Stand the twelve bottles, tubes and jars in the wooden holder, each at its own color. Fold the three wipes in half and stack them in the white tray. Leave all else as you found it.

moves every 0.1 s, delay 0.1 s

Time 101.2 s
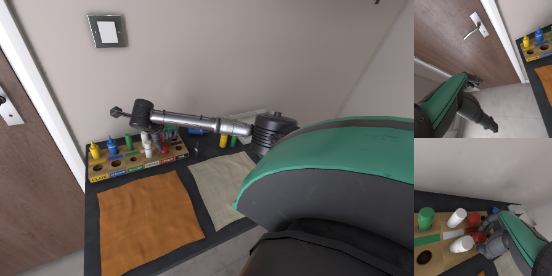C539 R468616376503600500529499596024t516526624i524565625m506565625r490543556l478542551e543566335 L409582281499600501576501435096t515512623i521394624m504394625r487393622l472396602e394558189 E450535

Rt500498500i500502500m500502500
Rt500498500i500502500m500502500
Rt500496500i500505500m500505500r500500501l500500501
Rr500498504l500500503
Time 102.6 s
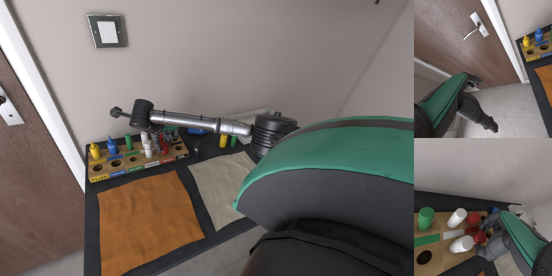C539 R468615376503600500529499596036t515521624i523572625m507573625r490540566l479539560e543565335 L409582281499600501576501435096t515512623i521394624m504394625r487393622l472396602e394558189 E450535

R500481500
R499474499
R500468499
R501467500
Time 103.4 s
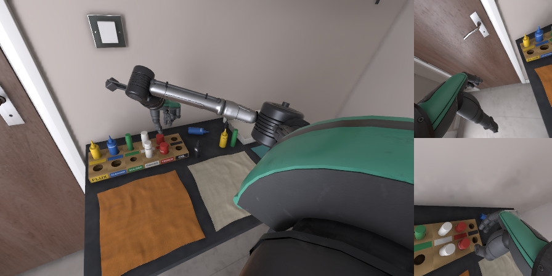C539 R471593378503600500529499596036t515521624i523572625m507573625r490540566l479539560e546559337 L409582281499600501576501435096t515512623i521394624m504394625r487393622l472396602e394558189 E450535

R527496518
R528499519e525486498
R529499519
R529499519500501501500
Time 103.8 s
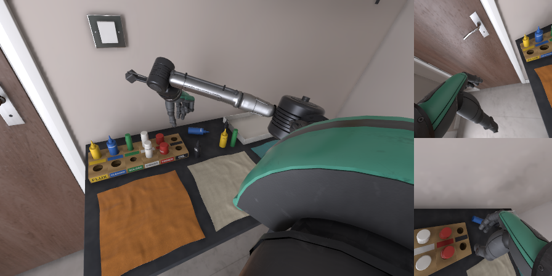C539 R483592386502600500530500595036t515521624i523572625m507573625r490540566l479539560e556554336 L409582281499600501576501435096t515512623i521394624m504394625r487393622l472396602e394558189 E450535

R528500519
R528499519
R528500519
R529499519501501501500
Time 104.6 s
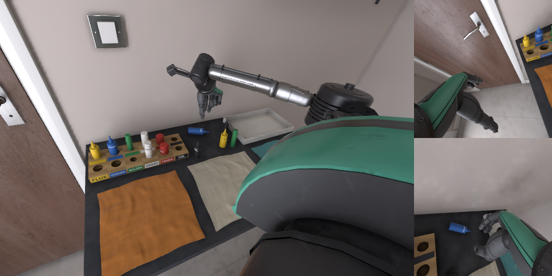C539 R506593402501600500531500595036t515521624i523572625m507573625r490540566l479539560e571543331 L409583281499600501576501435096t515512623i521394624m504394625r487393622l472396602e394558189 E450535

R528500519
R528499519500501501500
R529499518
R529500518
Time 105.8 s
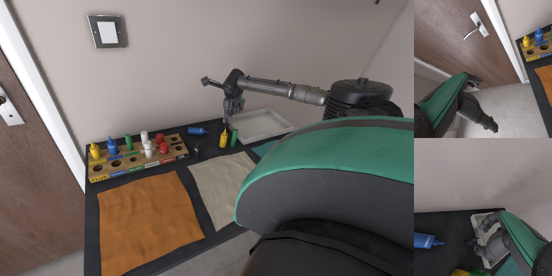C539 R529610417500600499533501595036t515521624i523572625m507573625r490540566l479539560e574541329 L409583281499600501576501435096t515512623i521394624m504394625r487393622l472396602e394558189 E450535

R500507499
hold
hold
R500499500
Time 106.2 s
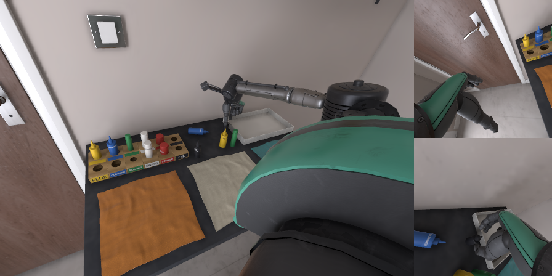C539 R529611417500600500533500595036t515521624i523572625m507573625r490540566l479539560e574542329 L409583281499600501576501435096t515512623i521394624m504394625r487393622l472396602e394558189 E450535

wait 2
R499503500t500501500m500499500
R499507499500501501500t500506499i500498500m500497499r500500499l500500499
R499512499t500501500i500501500m500499500r499500500l500501500
R500514500500500500500t500505500i500498500m500498500r500500499l500500499
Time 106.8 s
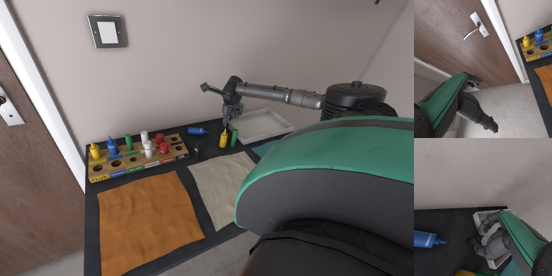C539 R529614417499600499533501594032t515525624i523571625m507571625r490540566l479539559e574543330 L409583281499600501576501435096t515512623i521394624m504394625r487393622l472396602e394558189 E450535

R500513500t500498501i500500501m500501501r500500501l500500501
R500510500i500499500
Rt500497500
hold
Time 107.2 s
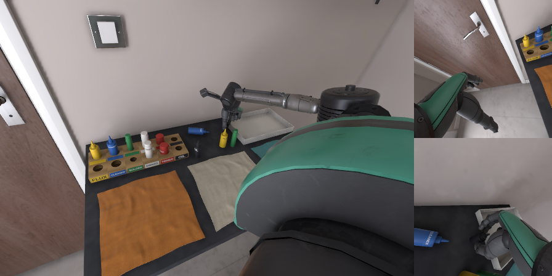C539 R528618417499600499533501594033t515523624i523571625m507571626r490540566l479539560e573545330 L409583281499600501576501435096t515512623i521394624m504394625r487393622l472396602e394558189 E450535

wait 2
Rt500502500i500498500m500497499
Rt500505500i500496500m500494499
Rm500495500
Rt500504500i500496500m500496500
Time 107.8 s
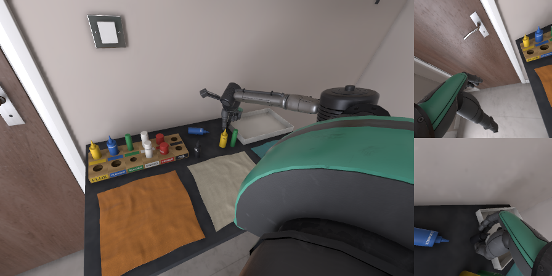C539 R528618417499600499533501594026t515526624i523568625m507567625r490540566l479539560e573545330 L409583281499600501576501435096t515512623i521394624m504394625r487393622l472396602e394558189 E450535

Rt500503500i500496500m500496500
Rt500503500i500496500m500495500
Rt500504500i500496500m500495500
Rt500499500i500496500m500501500
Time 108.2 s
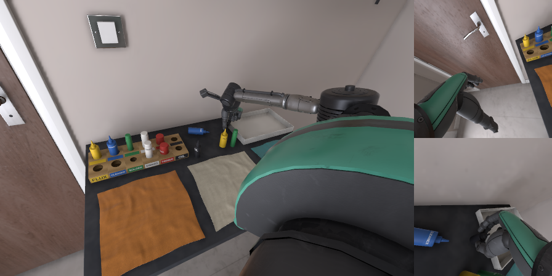C539 R528618417499600500533501594020t515529624i523563625m507563626r490540566l479539560e573545330 L409583281499600501576501435096t515512623i521394624m504394625r487393622l472396602e394558189 E450535

Ri500496500
Rt500504499i500500499m499497499r500500499l500500499
Rt501510498i500499499m499494499r500500498l500500498
Rt501509498m500495499r500500497l501500497
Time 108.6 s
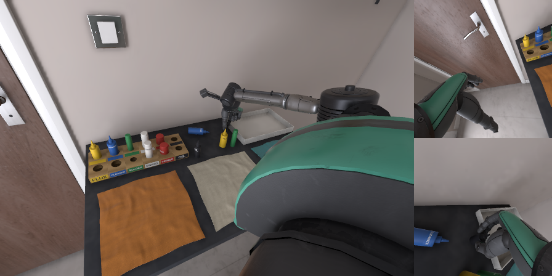C539 R528618417499600500533501594019t515529624i524562625m506562625r490540566l478539559e573545330 L409583281499600501576501435096t515512623i521394624m504394625r487393622l472396602e394558189 E450535

Rt500508498i500497499r500500497
Rt500508498i499497499m500495498r500500497l501501497
Rr500500497
Rr500500497l500500498
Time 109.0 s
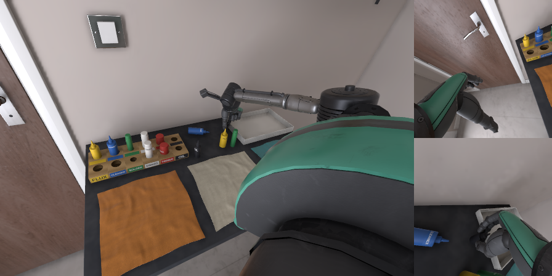C539 R528618417499600500533501594018t516530624i523562625m506562625r490540562l479540556e573545330 L409583281499600501576501435096t515512623i521394624m504394625r487393622l472396602e394558189 E450535

Rr500500497l500500498
Rt500509498i500497499l500500498
R500496500r500501497l500501498
R500490500m500494498l500501498
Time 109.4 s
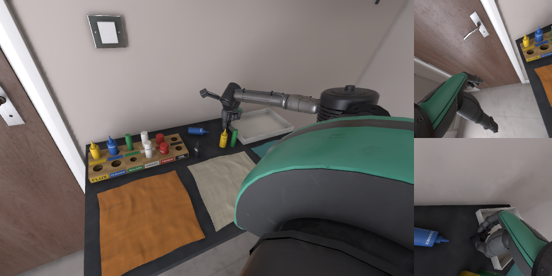C539 R528618417499600499533501594018t516530624i524562625m506562625r490540559l479540553e573545330 L409583281499600501576501435096t515512623i521394624m504394625r487393622l472396602e394558189 E450535

R500480500l500501498
R500472499t500510497i499496499r499501499
R500466500l500501499
R498466499r500501499
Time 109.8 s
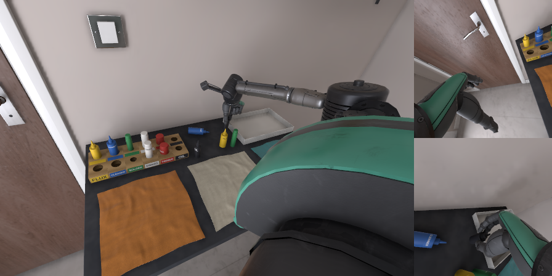C539 R528607417499600500533500594017t516530624i523562625m506562626r490542557l478541551e575541329 L409583281499600501576501435096t515512623i521394624m504394625r487393622l472396602e394558189 E450535

R494467498500499500500r500501499
R488472495500497500500
R479481492500494500500t500511497m500493497r500501499
R472492488500492500500
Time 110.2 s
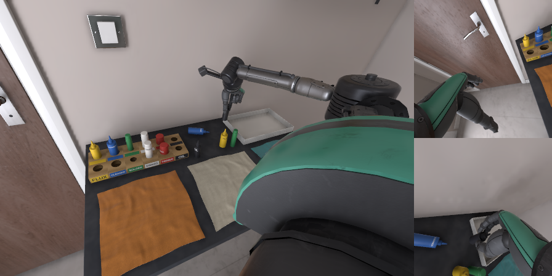C539 R523596415500600500529500596017t515530624i523562625m507562626r490543556l478542551e575539329 L409583281499600501576501435096t515512623i521394624m504394625r487393622l472396602e394558189 E450535

R468498487500491500500
R468500487500491499500m499493497
R468500487500491499500
R468500486500491500500
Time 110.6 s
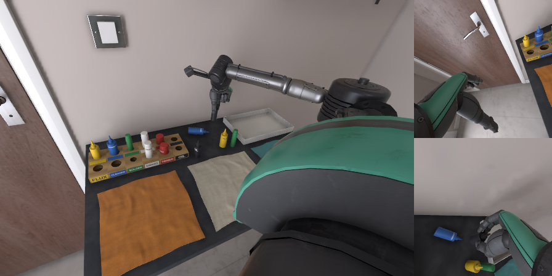C539 R508595409501600500515500599017t515530624i523562625m506562625r490543556l478542551e573542330 L409583281499600501576501435096t515512623i521394624m504394625r487393622l472396602e394558189 E450535

R468499487500491500500
R468500487500491500500e489509505
R468500487500491500500e489507505
R468500486500491500500
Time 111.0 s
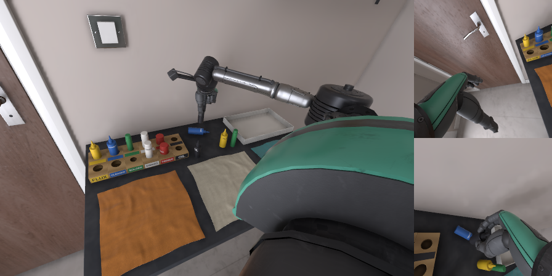C539 R495595403501600500501499600017t515530624i523562625m506562625r490543556l478542551e568546332 L409582281499600501576501436096t515512623i521394624m504394625r487393622l472396602e394558189 E450535

R468500486500491500500
R468500487500491500500
R468500487501491500500
R469502487501492500500
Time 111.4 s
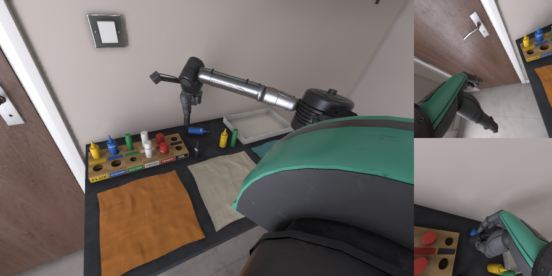C539 R483595399501600501490499599017t515530624i523562625m506562625r490543556l478542551e562550334 L409582281499600501576501435096t515512623i521394624m504394625r487393622l472396602e394558189 E450535

R473510488500493500500
R479518491500494500500
R488525495
R496528498
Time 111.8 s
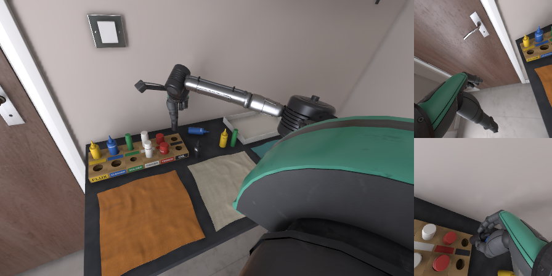C539 R474603395501600502482499598017t515530624i523562625m506562625r490543556l478542551e557555335 L409582281499600501576501435096t515512623i521394624m504394625r487393622l472396602e394558189 E450535

R500523499500500500500
R501514500
R501506500
hold
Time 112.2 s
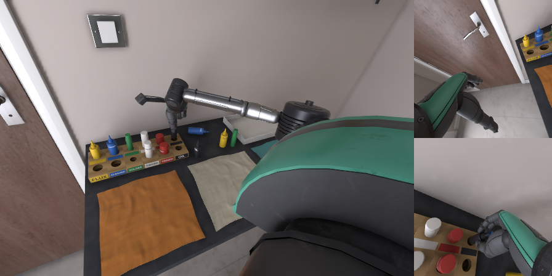C539 R474609395501600501482499598017t515530624i523562625m506562625r490543556l478542551e557557335 L409582281499600501576501435096t515512623i521394624m504394625r487393622l472396602e394558189 E450535

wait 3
R500500499
R500501499500500499500
R500502499
R500502500
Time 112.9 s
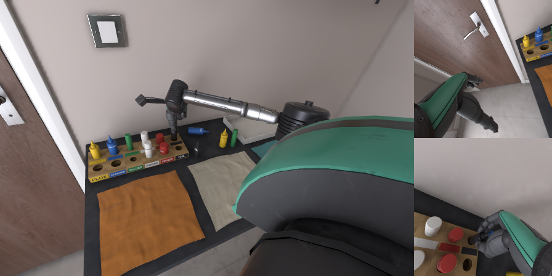C539 R474610394502600502482499598017t515530624i523562625m506562625r490543556l478542551e557557335 L409582281499600501576501435096t515512623i521394624m504394625r487393622l472396602e394558189 E450535

R500502500
R500503500
R500503500
R500504500
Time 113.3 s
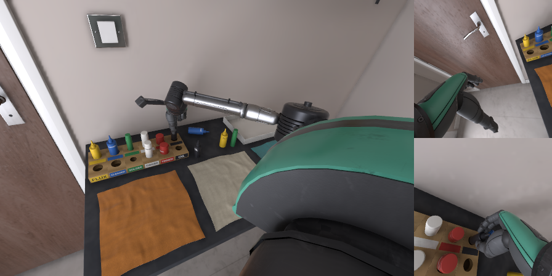C539 R474611394502600502482499598017t515530624i523562625m506562625r490543556l478542551e557558334 L409582281499600501576501435096t515512623i521394624m504394625r487393622l472396602e394558189 E450535

R500505499
R500506499
R500506500
R500505500
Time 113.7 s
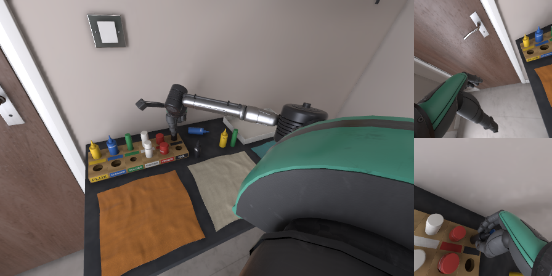C539 R474614394502600501482499598017t515530624i523562625m506562625r490543556l478542551e556559334 L409582281499600501576501435096t515512623i521394624m504394625r487393622l472396602e394558189 E450535

R500505499
R500505499t499510497m500492496
R500505500
R500505500
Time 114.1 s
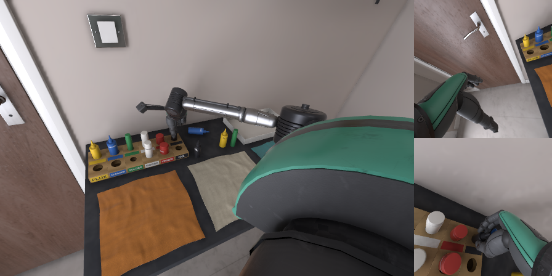C539 R474616394502600501482499598017t515530624i523561625m506562625r490543556l478542551e556559334 L409582281499600501576501435096t515512623i521394624m504394625r487393622l472396602e394558189 E450535

R501504500
R500499500
R500499500
hold
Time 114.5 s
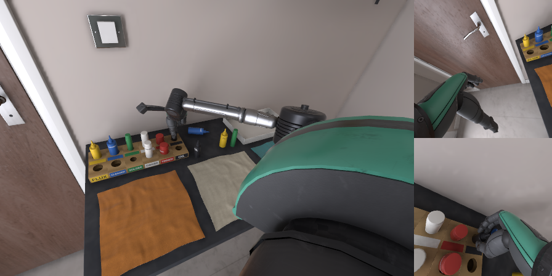C539 R474616394502600501482499598017t515530624i523561625m506562625r490543556l478542551e556560334 L409582281499600501576501435096t515512623i521394624m504394625r487393622l472396602e394558189 E450535

hold
hold
hold
Rt500508498i500498500m500495498
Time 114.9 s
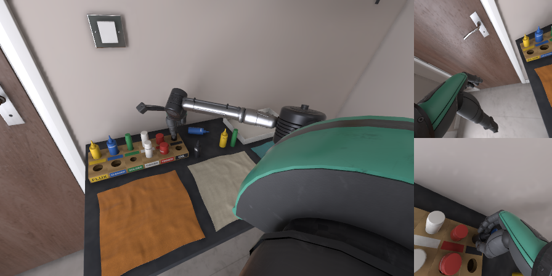C539 R474616394502600501482499598017t515530624i523561625m506562625r490543556l478542551e556559334 L409582281499600501576501435096t515512623i521394624m504394625r487393622l472396602e394558189 E450535

R501500500t500503499i500499500m500498499
Rt500499500i500501500m500501500
Rt500499500i500501500m500501500
Rt500498500i500502500m500502500
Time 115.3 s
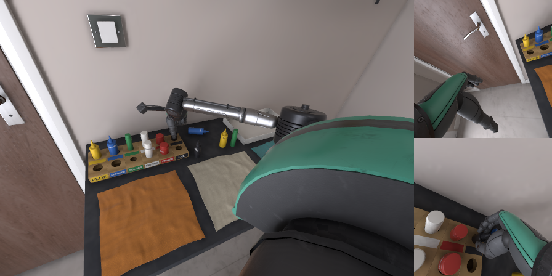C539 R474616394502600502482499598020t515528624i524563625m506563625r490543556l478542551e556559334 L409582281499600501576501435096t515512623i521394624m504394625r487393622l472396602e394558189 E450535

Rt500498500i500503500m500502500
Rt500494500i500506500m500507500r500499501l500499501
Rt500496500i500506500r500499502
Rt500497500i500505500r500498506l501498505
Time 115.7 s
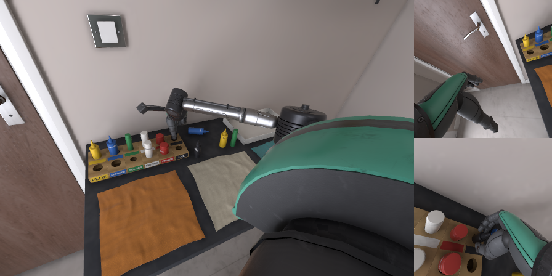C539 R474616394502600501482499598030t514523624i524568625m506569625r490542557l478541552e556559334 L409582281499600501576501435096t515512623i521394624m504394625r487393622l472396602e394558189 E450535

Rm500502500r500499504l501499503
Rl501499506
Rr500498503
Ri500501500r500498503l500499504
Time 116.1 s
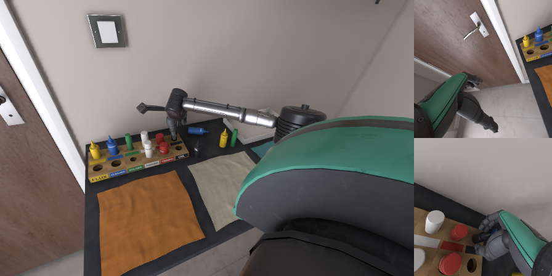C539 R474616394502600501482499598033t514523624i524570625m506571625r490540561l479539558e556559334 L409582281499600501576501435096t515512623i521394624m504394625r487393622l472396602e394558189 E450535

Rr500499503l500500502
Rl500500501
R500499500r500501502
R500495500
R500489499
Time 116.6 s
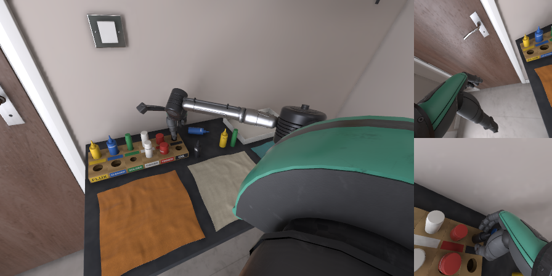C539 R474616394502600501482499598034t514523624i524571625m506571625r490540565l478539559e556559334 L409582281499600501576501435096t515512623i521394624m504394625r487393622l472396602e394558189 E450535

R500480500
R500473500
R500468500
R502467498
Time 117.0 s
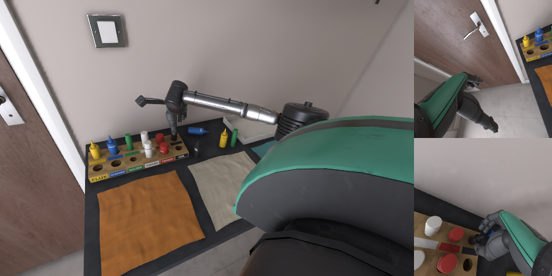C539 R474607394502600502482499598034t514523624i524571625m506571625r490540566l479539559e557556335 L409582281499600501576501435096t515512623i521394624m504394625r487393622l472396602e394558189 E450535

R508469495499502500500
R515476490499505501500
R522486486499507501500
R527495483499508500500
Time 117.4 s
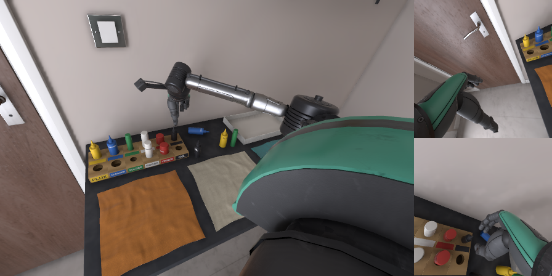C539 R480595390501600501488499599034t514523624i524571625m506571625r490540566l479539559e563551334 L409582281499600501576501435096t515512623i521394624m504394625r487393622l472396602e394558189 E450535

R529499482499508500500
R529499481499508501500
R529500481499509501500
R528504482499509501500
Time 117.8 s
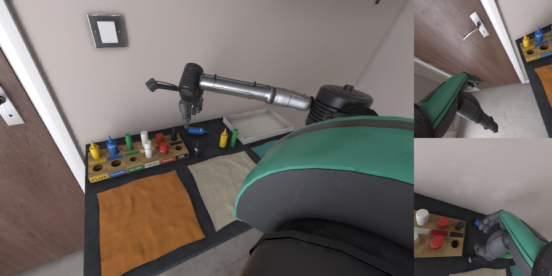C539 R491595384500600500498500600034t514523624i524571625m506571625r490540566l479539559e574541330 L409582281499600501576501435096t515512623i521394624m504394625r487393622l472396602e394558189 E450535

R522513486499506500500
R515523491500504500500
R507530496
R502530499
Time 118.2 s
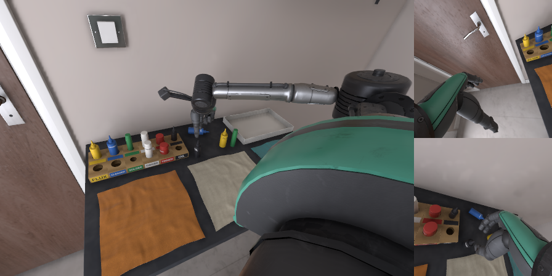C539 R499603378499600500507500600034t514523624i524571625m506571625r490540566l479539559e578536328 L409582281499600501576501435096t515512623i521394624m504394625r487393622l472396602e394558189 E450535

R500522500
R500514499
R501506500
hold
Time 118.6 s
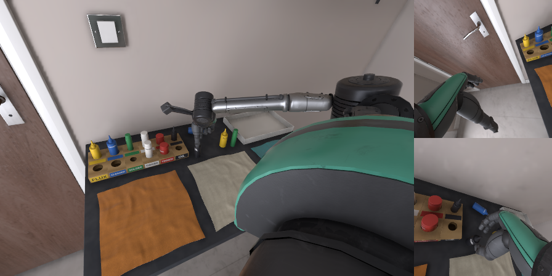C539 R499610378499600500507501600034t514523624i524571625m506571625r490540566l479539559e577539328 L409582281499600501576501435096t515512623i521394624m504394625r487393622l472396602e394558189 E450535

R500500500
hold
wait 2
R500503499
R499507499500501499500
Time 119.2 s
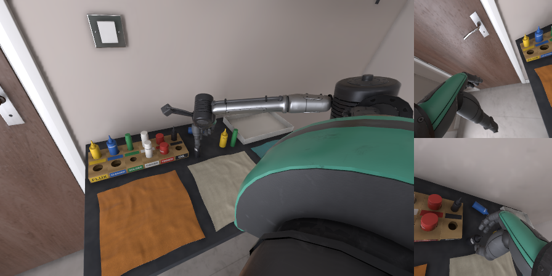C539 R499611378500600500507500600034t514523624i524571625m506571625r490540566l479539559e577539328 L409582281499600501576501435096t515512623i521394624m504394625r487393622l472396602e394558189 E450535

R499512499
R500515500
R501514500
R500510499
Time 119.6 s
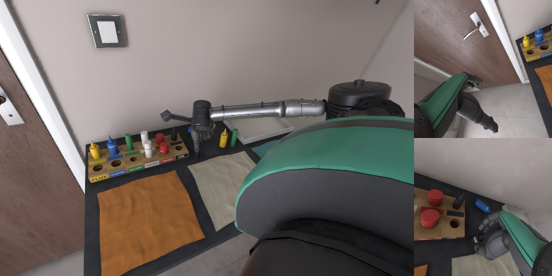C539 R499617378500600499508501600034t514523624i524571625m506571625r490540566l479539559e575542329 L409582281499600501576501435096t515512623i521394624m504394625r487393622l472396602e394558189 E450535

R500505500
hold
hold
R500500499
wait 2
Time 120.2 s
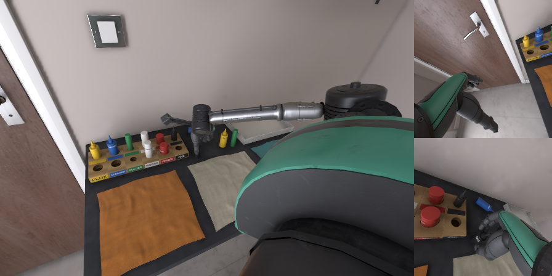C539 R499618378500600500508500600034t514523624i524571625m506571625r490540566l479539559e575543329 L409582281499600501576501435096t515512623i521394624m504394625r487393622l472396602e394558189 E450535

Rt501502500i500499500m500498500
Rt501504500i500496500m500496500
Rm500496500
Rt500504500i500497500m500496500
Rt500503500i500497500m500496500
Rt500503500i500497500m500496500
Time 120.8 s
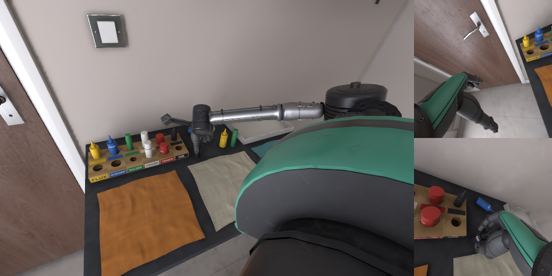C539 R499618378500600500508500600025t515527624i524567625m506566625r490540566l479539559e575543329 L409582281499600501576501435096t515512623i521394624m504394625r487393622l472396602e394558189 E450535

Rt500503500i500496500m500496500
Rt500503500m500495500
Rt500499500i500496500m500501500
Ri500496500m500501500
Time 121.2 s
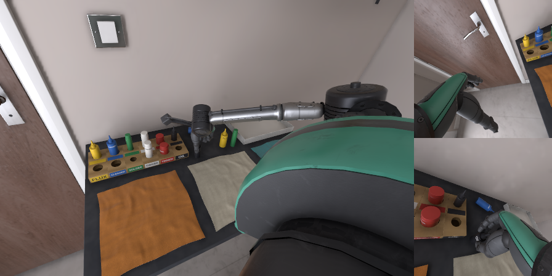C539 R499618378500600500508500600020t515528624i524563625m507563626r490540566l479539559e575543329 L409582281499600501576501435096t515512623i521394624m504394625r487393622l472396602e394558189 E450535

hold
Rt500505499i500501500m500497499
Rt501509499i500500499m500495499r500501498l500500498
Rt500507499m500497499r500500497
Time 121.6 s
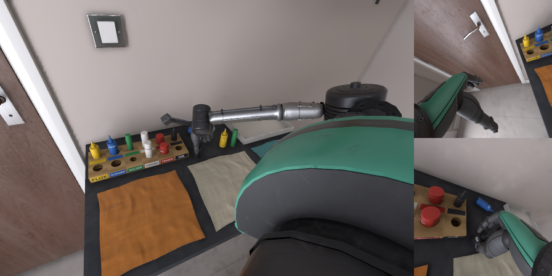C539 R499618378500600500508500600019t515528624i524562625m507563625r490540566l479539559e575543329 L409582281499600501576501435096t515512623i521394624m504394625r487393622l472396602e394558189 E450535

Ri499498499m500497499l501500497
Rt500506498i499497499m499496498r500500497
Rt500507498r500500497l501501498
Rm500495498l500500498
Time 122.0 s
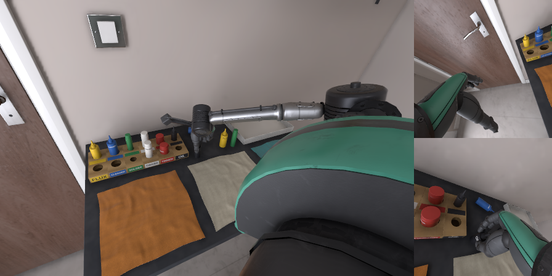C539 R499618378500600500508500600018t515530624i523562625m506563625r490540562l479539556e575543329 L409582281499600501576501435096t515512623i521394624m504394625r487393622l472396602e394558189 E450535

Rr500500497l500500498
R500499500
R500495500m500496499r499501498l500501498
R500490500
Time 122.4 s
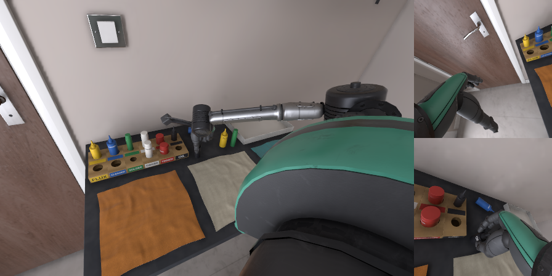C539 R499618378500600500508500600018t515530624i523562625m507563625r491540559l479540554e575542329 L409582281499600501576501435096t515512623i521394624m504394625r487393622l472396602e394558189 E450535

R500482500
R500475500r500501499l500501498
R496471501500501500500
R491472502500503500500
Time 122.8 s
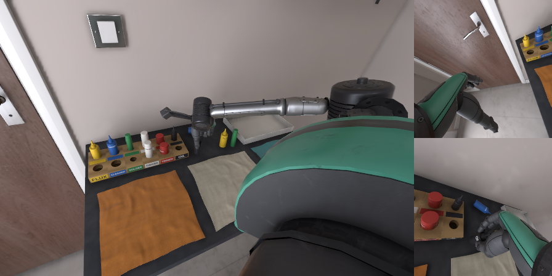C539 R499610378500600500508500600018t515530624i523562625m507563625r490541558l478541552e576539328 L409582281499600501576501435096t515512623i521394624m504394625r487393622l472396602e394558189 E450535

R482480503499507500500r500501499
R474489505500511499500
R469497506500512499500t500508498m499495498e462537514
R469501505500512499500
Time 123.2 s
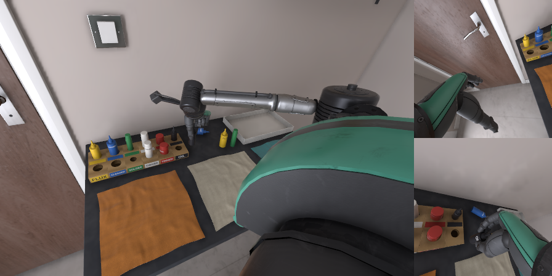C539 R490602380501600499519501598018t515530624i523562625m507563625r490542557l478541551e566551333 L409582281499600501576501436096t515512623i521394624m504394625r487393622l472396602e394558189 E450535

R474507504501510499500t500507498
R481513502501507499500
R491514501500504500500
R497511500
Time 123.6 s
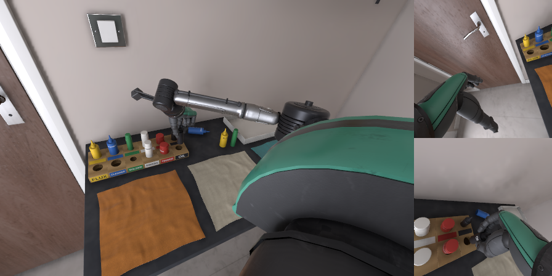C540 R481606381502600499532500595018t515530624i523562625m506563625r490542557l478541551e555559335 L409582281499600501576501435096t515512623i521394624m504394625r487393622l472396602e394558189 E450535

R500506500
R500502500501500500500
hold
hold
